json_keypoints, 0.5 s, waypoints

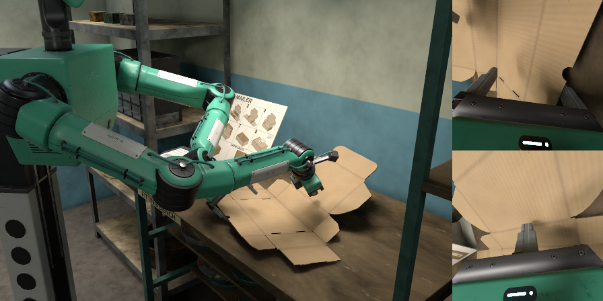R 775 74 92, 29 56 -78, 43 -80 -41, 0. L 550 41 53, 57 30 -77, -68 -35 -64, 110. Base. Camera 664 -1138 669, -12 93 -35, 99 12 -1
{"right": {"points": [739.7, 7.4, 184.9, 770.6, 82.4, 95.9, 779.2, 66.4, 87.6]}, "left": {"points": [482.3, 5.8, 144.9, 505.8, 18.4, 11.1, 594.7, 64.2, 94.1]}, "base": [0.0, 0.0, 0.000]}

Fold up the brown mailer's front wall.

{"right": {"points": [696.5, -23.9, 155.4, 694.5, 54.4, 63.9, 702.6, 39.6, 53.3]}, "left": {"points": [482.0, 5.7, 144.8, 505.7, 18.2, 10.9, 594.5, 64.0, 94.1]}}
